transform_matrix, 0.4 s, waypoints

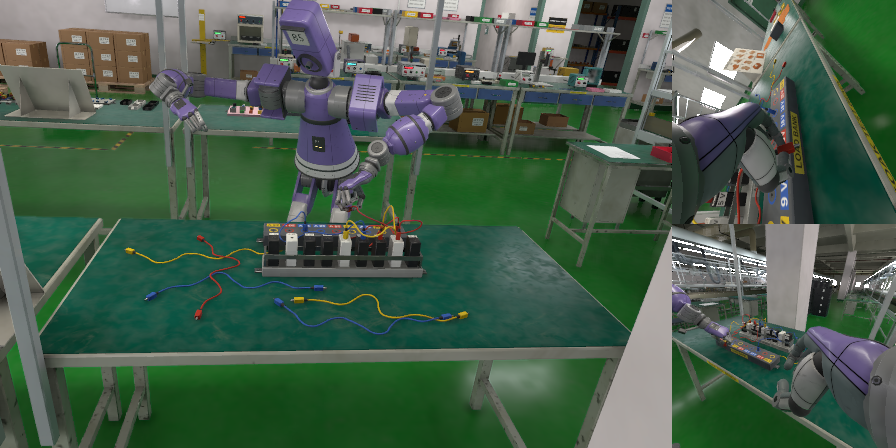R 423 -294 268, -16 56 -81, 81 55 22, 9, tips 17 30 106, 18 64 108, 6 44 74, -10 40 66. L 454 222 74, 34 17 -93, -61 79 -8, 0, tips 17 -35 105, 19 -56 108, 6 -44 63, -10 -42 56. Base. Camera 1934 471 692, -90 -18 -40, -22 97 7
right matrix: -0.570 0.806 -0.162 0.423 0.619 0.550 0.560 -0.294 0.540 0.219 -0.812 0.268; gripper: 0.009; thumb: 0.017 0.030 0.106; index: 0.018 0.064 0.108; middle: 0.006 0.044 0.074; ring: -0.010 0.040 0.066
left matrix: -0.715 -0.611 0.339 0.454 -0.594 0.787 0.166 0.222 -0.369 -0.083 -0.926 0.074; gripper: 0.000; thumb: 0.017 -0.035 0.105; index: 0.019 -0.056 0.108; middle: 0.006 -0.044 0.063; ring: -0.010 -0.042 0.056
base: 0.000 0.000 0.000

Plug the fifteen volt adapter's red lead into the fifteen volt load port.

right matrix: -0.570 0.806 -0.162 0.423 0.619 0.550 0.561 -0.294 0.541 0.220 -0.812 0.268; index: 0.017 0.065 0.108
left matrix: -0.522 -0.548 0.654 0.512 -0.437 0.830 0.347 0.194 -0.733 -0.104 -0.672 0.104; thumb: 0.020 -0.052 0.096; index: 0.022 -0.039 0.096; middle: 0.006 -0.044 0.062
